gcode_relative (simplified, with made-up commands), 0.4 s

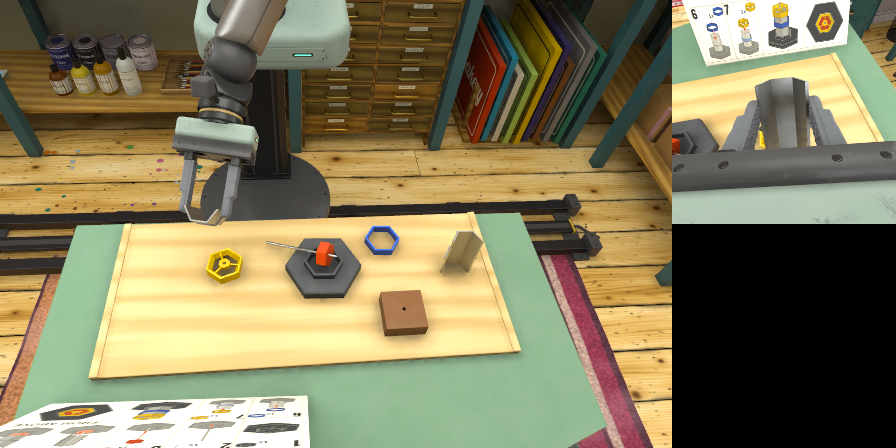R 584 -38 874, 84 -17 -52, -17 -98 5, 48. Camera 1034 85 1401, -61 9 -78, 8 100 5

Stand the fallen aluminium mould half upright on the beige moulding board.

G91 G1 X-32.7 Y-60.1 Z-21.8 A-2.9 B-25.1 C-2.2 S37.9
